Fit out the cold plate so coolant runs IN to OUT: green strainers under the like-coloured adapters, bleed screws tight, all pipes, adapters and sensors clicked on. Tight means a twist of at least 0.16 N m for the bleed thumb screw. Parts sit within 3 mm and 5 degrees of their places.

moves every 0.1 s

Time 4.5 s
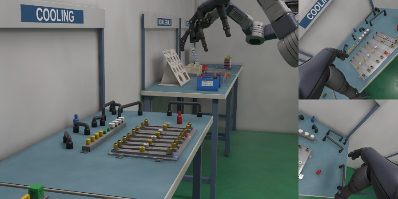C511 R550531707500600500414500551096t515488623i523606624m506606625r490540566l479539560e628514738 L551512584500600500586500449096t515512623i523394624m506394625r490459566l479461560e606521535

B549513553
B551513557
B553514560
B555515561
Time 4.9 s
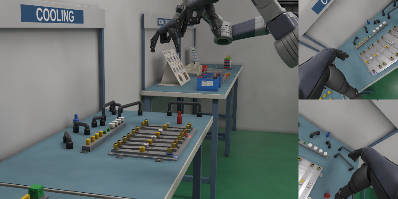C511 R513531687500600500406500533096t515488623i523606624m506606625r490540566l479539560e589514734 L538512566500600500594500467096t515512623i523394624m506394625r490459566l479461560e602521530

B555514560
B553513558
B550513555
B546512550
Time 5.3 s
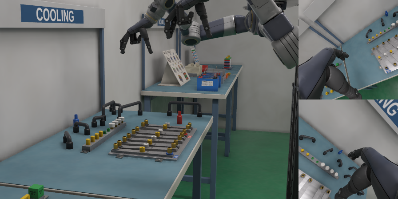C511 R487531666500600500402500518096t515488623i523606624m506606625r490540566l479539560e549514723 L530513551501600500598500482096t515512623i523394624m506394625r490459566l479461560e599521524

B541510545
B535508539
B528507531
B520505522
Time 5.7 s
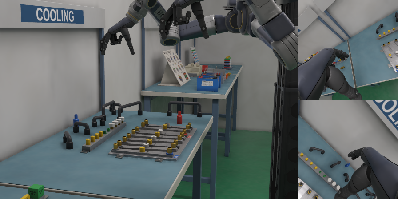C511 R468531646500600500400500505096t515488623i523606624m506606625r490540566l479539560e524514711 L525513537500600500600500495096t515512623i523394624m506394625r490459566l479461560e598521520

B512503513
hold
hold
hold
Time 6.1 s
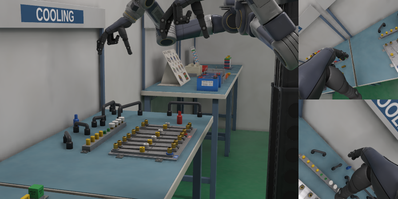C511 R466531644500600500400500503096t515488623i523606624m506606625r490540566l479539560e519514709 L526512536500600500600500496096t515512623i523394624m506394625r490459566l479461560e598521519

hold
hold
hold
hold
